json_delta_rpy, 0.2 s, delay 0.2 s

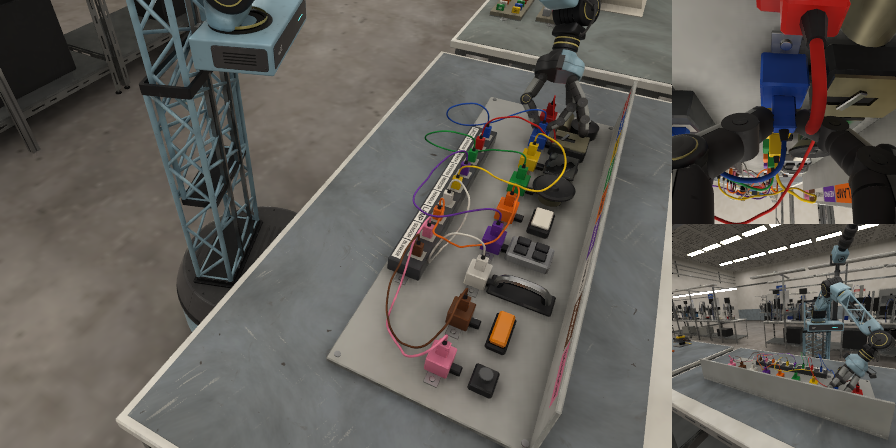R 844 -18 76, -12 -60 -79, 96 -26 5, 12, tips 0 -19 174, 30 96 176, 0 17 177, -30 95 176. Base. Camera 528 -1200 773, -13 71 -69, 98 18 0

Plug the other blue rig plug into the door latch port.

{"arm": {"grip": 0.28, "thumb": {"thumb_x": 0.0, "thumb_y": -14.0, "thumb_z": 0.0}, "middle": {"middle_x": 0.0, "middle_y": 16.8, "middle_z": 3.0}, "ring": {"ring_x": 0.0, "ring_y": -19.1, "ring_z": 6.3}}}
